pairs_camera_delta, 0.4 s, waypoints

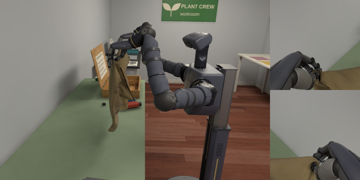R -87 -265 1425, -38 90 23, -90 -30 -32, 0, tips 18 49 119, 22 62 125, 4 60 125, -12 56 122, -28 87 110. L -105 -139 1070, -37 84 40, 90 44 -9, 0, tips 19 -52 119, 29 -59 126, 5 -53 124, -12 -51 122, -27 -54 109. Base. Camera 1588, 2 -94 -33

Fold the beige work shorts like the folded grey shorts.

R: position x=+8 y=+4 z=-2 rotation rx=+0.0 ry=-0.2 rz=-0.4 thumb thumb_x=+2 thumb_y=+17 thumb_z=-10 index index_x=-2 index_y=-18 index_z=-8 middle middle_x=+0 middle_y=-11 middle_z=-5 ring ring_x=+0 ring_y=+0 ring_z=+0 little little_x=+0 little_y=+0 little_z=+0 | L: position x=+7 y=+4 z=-1 rotation rx=+0.0 ry=-0.1 rz=+0.1 thumb thumb_x=+0 thumb_y=-19 thumb_z=-12 index index_x=-9 index_y=+20 index_z=-9 middle middle_x=+0 middle_y=+7 middle_z=-3 ring ring_x=+0 ring_y=-1 ring_z=+0 little little_x=-1 little_y=-1 little_z=+0 | base forward=+0 left=+0 turn_left=-0.1
